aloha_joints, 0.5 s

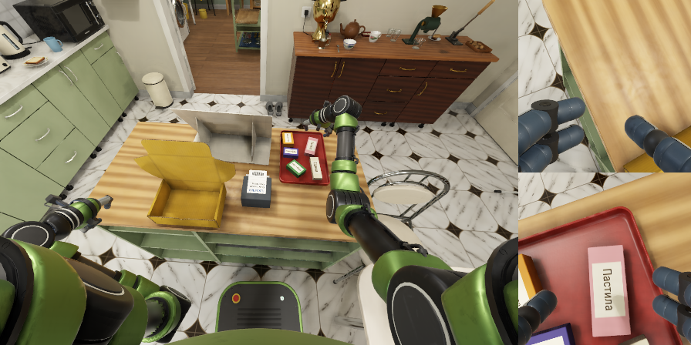R joints 8 39 75 35 -83 97, 786 -267 132, 41 -14 -90, -31 -95 0, 72, tips 0 -45 146, 12 44 147, -12 44 147. L joints 64 -1 141 54 -103 106, 356 510 173, 40 34 -85, 82 -54 17, 29, tips 0 24 146, 12 -23 146, -12 -23 147. Torso joints 590. Base. Head 0 54. Camera 107 1 745, 58 0 -81, 0 -100 0
[1.109, -0.016, 2.454, 0.942, -1.799, 1.843, 0.23, 0.000, 0.024, 0.146, 0.012, -0.023, 0.146, -0.012, -0.023, 0.147, 0.141, 0.689, 1.311, 0.617, -1.453, 1.685, 0.57, 0.000, -0.045, 0.146, 0.012, 0.044, 0.147, -0.012, 0.044, 0.147, 0.590, 0.000, 0.000, 0.000, 0.001, 0.949]

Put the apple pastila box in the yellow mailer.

[1.111, -0.016, 2.454, 0.944, -1.800, 1.842, 0.23, 0.000, 0.024, 0.146, 0.012, -0.022, 0.146, -0.012, -0.023, 0.147, 0.157, 0.821, 0.857, 0.662, -1.367, 1.629, 0.57, 0.000, -0.045, 0.146, 0.012, 0.044, 0.147, -0.012, 0.044, 0.147, 0.590, 0.000, 0.000, 0.000, 0.001, 0.949]
